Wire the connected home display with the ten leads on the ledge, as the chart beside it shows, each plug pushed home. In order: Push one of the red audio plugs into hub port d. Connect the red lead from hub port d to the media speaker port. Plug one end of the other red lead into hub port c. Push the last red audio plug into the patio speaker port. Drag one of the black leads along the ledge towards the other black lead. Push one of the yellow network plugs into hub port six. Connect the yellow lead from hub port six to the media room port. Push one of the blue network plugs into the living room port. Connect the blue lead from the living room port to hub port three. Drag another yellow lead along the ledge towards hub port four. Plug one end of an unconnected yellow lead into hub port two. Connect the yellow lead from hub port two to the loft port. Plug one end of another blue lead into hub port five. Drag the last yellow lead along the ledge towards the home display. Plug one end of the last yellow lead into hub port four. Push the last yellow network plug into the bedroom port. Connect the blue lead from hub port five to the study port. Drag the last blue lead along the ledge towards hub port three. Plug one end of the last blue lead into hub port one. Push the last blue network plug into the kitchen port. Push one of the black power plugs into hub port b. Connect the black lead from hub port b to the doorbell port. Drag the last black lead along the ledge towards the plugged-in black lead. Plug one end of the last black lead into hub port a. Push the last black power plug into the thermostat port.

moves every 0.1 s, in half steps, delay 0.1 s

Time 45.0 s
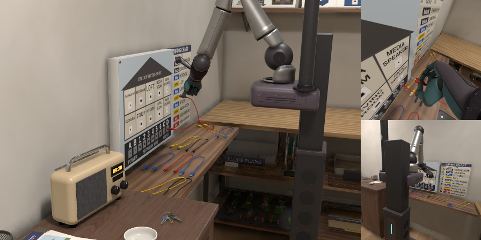C514 R502588730459591510523499597000t518537606i519557608m507545563r490543556l478542551e555463688

R461468519500524500500t501512493i502488493m500500499r500501499
R461478516500516500500t501508495i502491495
R469488514i502491495
hold
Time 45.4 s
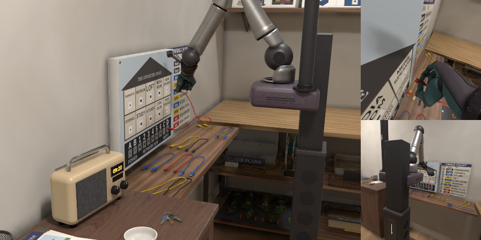C514 R496584732461591515534499594000t518536606i519557608m507545562r490544555l478542550e554463689

R494498505
hold
hold
hold
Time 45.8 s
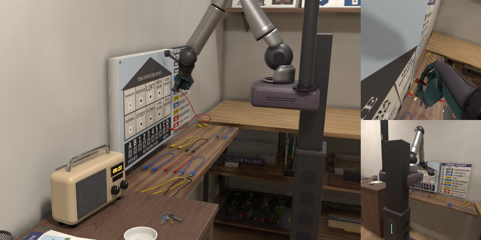C514 R495584733461591515534499594000t518536606i519557608m507545562r490544555l478542550e554464690

hold
hold
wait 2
R497504503500500503500
R493508507
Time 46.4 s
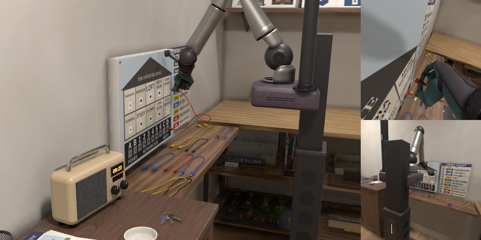C514 R495584733461591515534499594000t518536606i519557608m507545562r490544555l478542550e554464690

R488508508498498504500
R490504506500498503500
R491500505
R493498504
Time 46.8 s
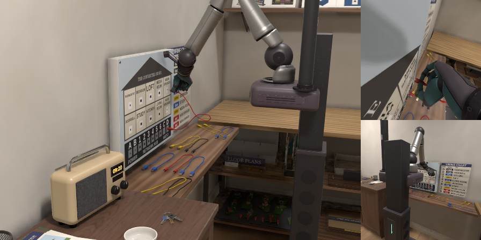C514 R492585734459590514533500594000t518536606i519557608m507545562r490544555l478542550e552465690

R493494504
R494492505
hold
Rt501511494i501489494m500500501r500499501
